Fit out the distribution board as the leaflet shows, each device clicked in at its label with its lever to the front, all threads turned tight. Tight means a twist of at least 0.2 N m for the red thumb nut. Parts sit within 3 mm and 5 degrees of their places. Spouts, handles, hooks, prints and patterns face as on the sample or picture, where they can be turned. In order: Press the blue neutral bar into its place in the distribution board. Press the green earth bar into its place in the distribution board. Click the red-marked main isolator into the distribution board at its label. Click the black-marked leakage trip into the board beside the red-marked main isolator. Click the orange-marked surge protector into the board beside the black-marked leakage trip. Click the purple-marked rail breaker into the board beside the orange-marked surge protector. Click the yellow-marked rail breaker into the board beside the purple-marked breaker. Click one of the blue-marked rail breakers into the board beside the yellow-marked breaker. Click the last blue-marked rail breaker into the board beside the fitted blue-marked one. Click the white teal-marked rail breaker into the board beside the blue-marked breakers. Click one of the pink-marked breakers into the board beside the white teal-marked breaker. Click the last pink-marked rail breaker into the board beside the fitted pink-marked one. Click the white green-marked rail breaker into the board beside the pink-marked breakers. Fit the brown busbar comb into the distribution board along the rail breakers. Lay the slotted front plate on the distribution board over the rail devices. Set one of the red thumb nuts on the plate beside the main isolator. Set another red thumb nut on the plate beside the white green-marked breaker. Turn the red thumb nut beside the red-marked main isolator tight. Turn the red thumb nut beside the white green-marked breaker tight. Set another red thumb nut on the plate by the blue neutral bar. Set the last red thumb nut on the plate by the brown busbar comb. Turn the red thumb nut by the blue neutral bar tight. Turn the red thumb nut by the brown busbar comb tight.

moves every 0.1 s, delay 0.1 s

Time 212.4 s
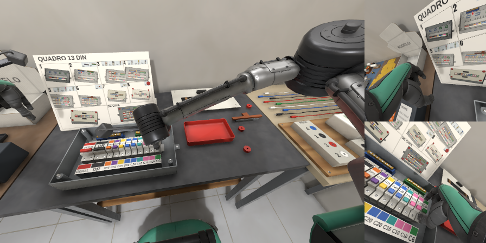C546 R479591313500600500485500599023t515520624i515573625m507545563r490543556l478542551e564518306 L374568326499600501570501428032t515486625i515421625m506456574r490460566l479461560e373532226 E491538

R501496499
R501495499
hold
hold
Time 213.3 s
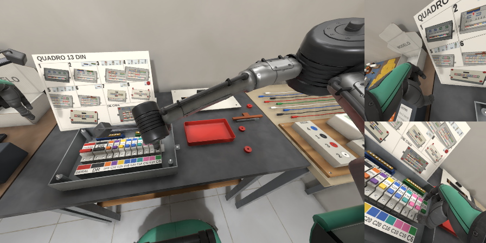C546 R480590313501600500485500599027t516518624i516575625m507545563r490543556l478542551e564518305 L374568326500600501570501428032t515486625i515421625m506456574r490460566l479461560e373532225 E491538

Rt500498500i500503500
Rt500496500i500504500
Ri500502500m500500501r500500501l500500501
Ri500501500m500499505r500498504l500498503
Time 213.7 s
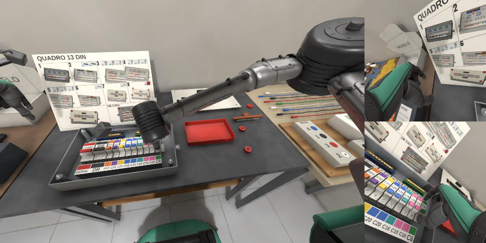C546 R480590313501600500485501599031t515516624i516578625m507545563r490543556l478542551e564518305 L374568326500600501570501428032t515486625i515421625m506456574r490460566l479461560e373532225 E491538

Rm500499506r500499503l501498505
Ri500501500m500500506r500498506l501498506
R500499500m500500506
R501494500i499501500m500500505r500500504l500500503
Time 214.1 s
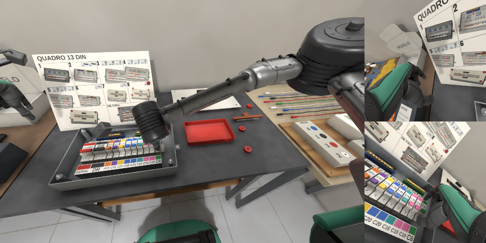C546 R480590313501600500485501599032t515514624i516579625m507544570r490540562l478540557e564518305 L374568326500600501570501428032t515486625i515421625m506456574r490460566l479461560e373532225 E491538

R503484501500499500500m500499504r500500502
R512479505500494500500t500501500i500499500r500500503l501499502
R526480512500488500500t500507500i501494500r500500501l501499501e543491489
R540487519500483500500t499502500i500498500r500500502e562498481
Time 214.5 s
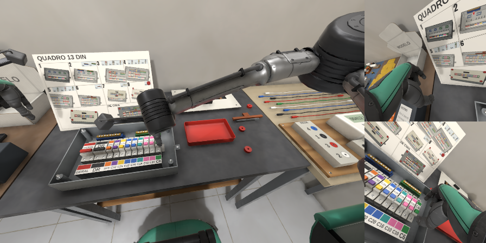C546 R485583315502600500476501597030t516516624i515578625m507543574r490540565l479539559e575515302 L374568326500600501570501428032t515486625i515421625m506456574r490460566l479461560e374532225 E491538

R550494523499478501500t500505500i500496500r500500501e572507470
R555499526499476501500t501512498i501488498m500500498r500500498l500501498e573514462
R557500526500475500500t500504500i500496500m499500500r501500500l501500500e565519458
R557500526500475500500t499497500i499503500r500500501l500500501e554519456
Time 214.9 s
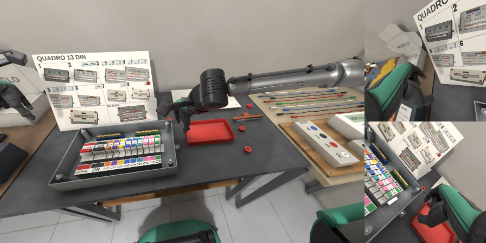C546 R504581325501600499449501586017t516524624i516569624m507543573r490540565l478539558e597517292 L374568326500600501570501428032t515486625i515421625m506456574r490460566l479461560e373532225 E491538

R556500527500475500500t499493501i499507501e542517459
R557500527501475500500e529515466
R557500527501475500500
R556500527500474500500
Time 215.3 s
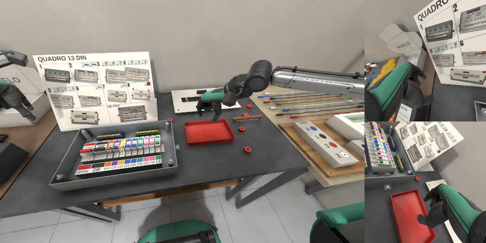C546 R529581336500600500422500562025t515519624i515575625m506543574r490540566l478539560e616525275 L374569326500600501570501428032t515486625i515421625m506456574r490460566l479461560e373532225 E491538

R556500527500474500500
R556500527500474500500
R555500526500474499500
R555500526500474499500e488499519
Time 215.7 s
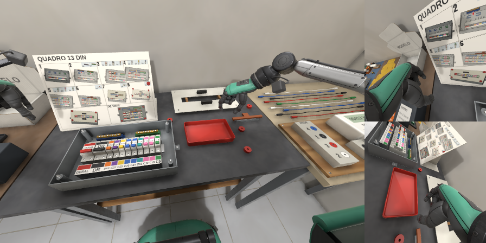C546 R553581348500600500404500529026t515519624i515575625m506543574r490540566l478539560e619529271 L374569326500600501570501428032t515486625i515421625m506456574r490460566l479461560e373532225 E491538

R556500527500475500500e482497526
R551503525500477500500
R543510521500480499500
R531516515500485499500
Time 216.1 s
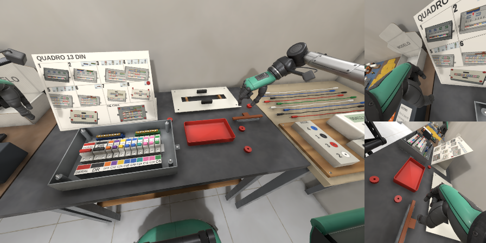C546 R575582359499600500400499495026t515519624i515575625m506543574r490540566l478539560e612529280 L374568326499600501570501428032t515486625i515421625m506456574r490460566l479461560e373532225 E491538

R516520508500492499500
R505517502500497498500
R501508500
hold
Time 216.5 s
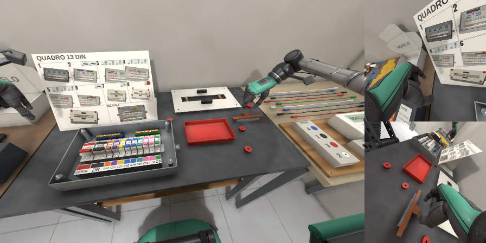C546 R582589362499600499401499484026t515519624i515575625m506543574r490540566l478539560e605532288 L374568326500600501570501428032t515486625i515421625m506456574r490460566l479461560e373532225 E491538

R500500500
hold
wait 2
R501506499
R501514499
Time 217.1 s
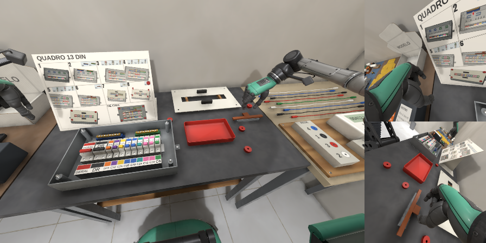C546 R582590362500600499401500484026t515519624i515575625m506543574r490540566l478539560e605533288 L374568326500600501570501428032t515486625i515421625m506456574r490460566l479461560e373532225 E491538

R501519500
R500520500
R500518500
R500514500t500504500i500497500
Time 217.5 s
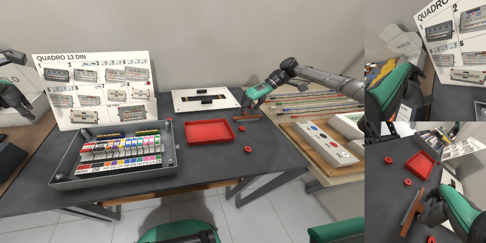C546 R582597362500600499401500484026t515519624i515575625m506543574r490540566l478539560e605535288 L374568326500600501570501428032t515486625i515421625m506456574r490460566l479461560e373532225 E491538

R500508499t500510500i500492500
Rt500513500i500488500
Rt500511500i500488500
R500500500t501504499i501495499r500500499
